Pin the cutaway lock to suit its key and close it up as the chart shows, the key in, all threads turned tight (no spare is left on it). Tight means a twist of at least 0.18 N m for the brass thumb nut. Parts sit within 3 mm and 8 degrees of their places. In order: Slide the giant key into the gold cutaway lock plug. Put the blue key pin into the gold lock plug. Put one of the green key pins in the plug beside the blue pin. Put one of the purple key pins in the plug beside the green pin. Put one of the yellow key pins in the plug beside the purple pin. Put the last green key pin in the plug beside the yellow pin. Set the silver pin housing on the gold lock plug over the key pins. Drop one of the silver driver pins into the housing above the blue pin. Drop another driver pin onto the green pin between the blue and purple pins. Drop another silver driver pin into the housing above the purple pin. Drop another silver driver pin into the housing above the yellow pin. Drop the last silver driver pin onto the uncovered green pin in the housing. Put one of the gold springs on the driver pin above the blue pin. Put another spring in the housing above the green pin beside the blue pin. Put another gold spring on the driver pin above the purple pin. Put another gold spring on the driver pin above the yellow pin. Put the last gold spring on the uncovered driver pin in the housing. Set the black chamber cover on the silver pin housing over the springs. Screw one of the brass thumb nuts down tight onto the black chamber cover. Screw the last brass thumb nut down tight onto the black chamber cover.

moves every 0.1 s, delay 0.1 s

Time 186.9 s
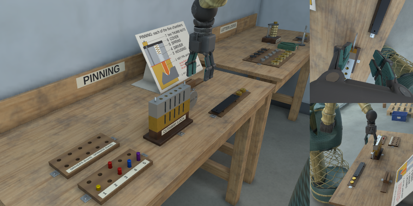C527 R541596492500600499577500437062e573468400

R538528524e486511526
R537529522e503508534
R537530522e512508538
R535531522e514509539
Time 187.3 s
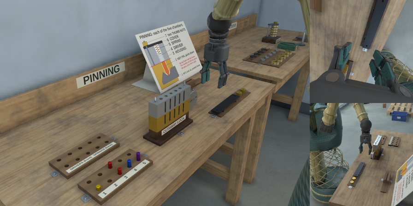C527 R557609502500600499577500436062e568473412

R532532520e514511538
R527532516e511512535
R520530512e509512531
R511524506e504510522
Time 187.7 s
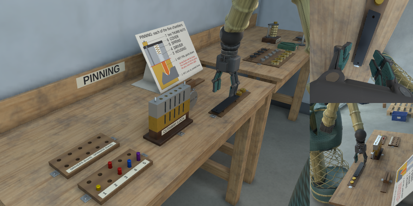C527 R571623511500600499577500437062e574477429

R503517501
R500508499
hold
hold
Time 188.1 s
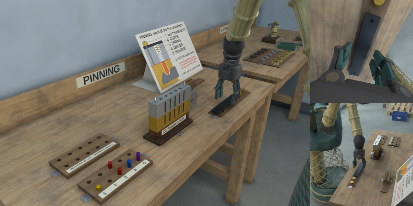C527 R574631513500600499577500437062e575481436

hold
R499503499500501500490
R499507499
R500508500
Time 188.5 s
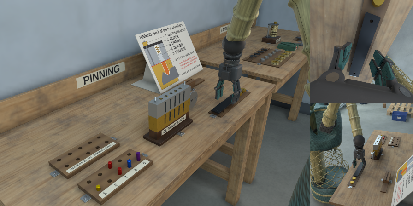C527 R574631513500600500577500436062e575481436

R500507500
R500505500
hold
R500501499
